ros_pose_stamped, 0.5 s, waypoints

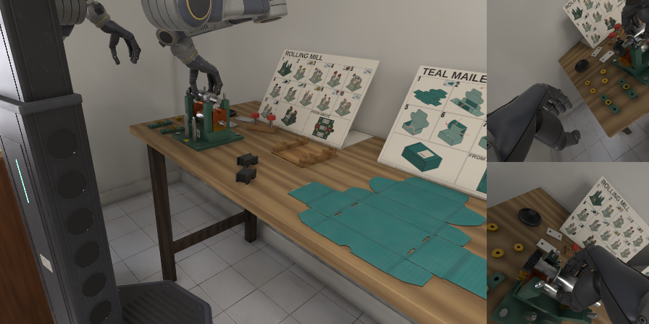R 428 54 149, 0 0 -100, 97 -26 0, 33, tips 15 21 124, 21 70 126, 5 70 125, -12 70 121, -27 66 109. L 372 376 242, 0 0 -100, -94 34 0, 44, tips 15 -17 124, 21 -76 126, 4 -76 125, -13 -77 122, -28 -79 109. Base. Camera -405 -717 411, 74 54 -41, 59 -81 0
right_pose: {position: {x: 0.4280, y: 0.0540, z: 0.1492}, orientation: {x: 0.792, y: 0.610, z: -0.003, w: 0.000}}
right_gripper: {position: 0.0333}
right_thumb: {thumb_x: 0.0150, thumb_y: 0.0214, thumb_z: 0.1243}
right_index: {index_x: 0.0212, index_y: 0.0695, index_z: 0.1258}
right_middle: {middle_x: 0.0046, middle_y: 0.0699, middle_z: 0.1254}
right_ring: {ring_x: -0.0125, ring_y: 0.0703, ring_z: 0.1214}
right_little: {little_x: -0.0274, little_y: 0.0663, little_z: 0.1088}
left_pose: {position: {x: 0.3721, y: 0.3761, z: 0.2420}, orientation: {x: 0.575, y: -0.818, z: -0.001, w: 0.000}}
left_gripper: {position: 0.0436}
left_thumb: {thumb_x: 0.0148, thumb_y: -0.0173, thumb_z: 0.1243}
left_index: {index_x: 0.0214, index_y: -0.0759, index_z: 0.1258}
left_middle: {middle_x: 0.0038, middle_y: -0.0759, middle_z: 0.1252}
left_ring: {ring_x: -0.0130, ring_y: -0.0769, ring_z: 0.1221}
left_little: {little_x: -0.0277, little_y: -0.0787, little_z: 0.1095}
base: {forward: 0.0000, left: 0.0000, turn_left: 0.000}

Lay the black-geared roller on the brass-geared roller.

right_pose: {position: {x: 0.4291, y: 0.0534, z: 0.1490}, orientation: {x: 0.787, y: 0.617, z: 0.007, w: 0.000}}
right_gripper: {position: 0.0182}
right_thumb: {thumb_x: 0.0158, thumb_y: 0.0595, thumb_z: 0.1094}
right_index: {index_x: 0.0202, index_y: 0.0455, index_z: 0.1177}
right_middle: {middle_x: 0.0050, middle_y: 0.0589, middle_z: 0.1214}
right_ring: {ring_x: -0.0121, ring_y: 0.0653, ring_z: 0.1202}
right_little: {little_x: -0.0276, little_y: 0.0657, little_z: 0.1087}
left_pose: {position: {x: 0.3719, y: 0.3761, z: 0.2427}, orientation: {x: 0.575, y: -0.818, z: -0.001, w: 0.000}}
left_gripper: {position: 0.0439}
left_thumb: {thumb_x: 0.0146, thumb_y: -0.0171, thumb_z: 0.1243}
left_middle: {middle_x: 0.0038, middle_y: -0.0763, middle_z: 0.1252}
left_little: {little_x: -0.0277, little_y: -0.0789, little_z: 0.1095}
